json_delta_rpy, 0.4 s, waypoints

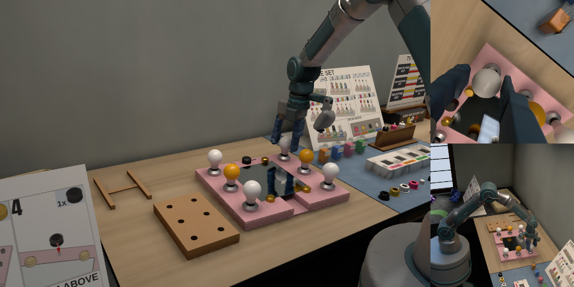R 616 -88 79, 0 1 -100, -91 -42 0, 54. Base. Camera -196 572 514, 83 -40 -39, -42 -91 4

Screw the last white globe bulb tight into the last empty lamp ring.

{"arm": {"position": {"x": 7.7, "y": -5.9, "z": -0.3}, "rotation": {"roll": -0.3, "pitch": 0.0, "yaw": 23.4}, "grip": 0.38}, "base": {"forward": -0.1, "left": 0.0, "turn_left": 0.0}}
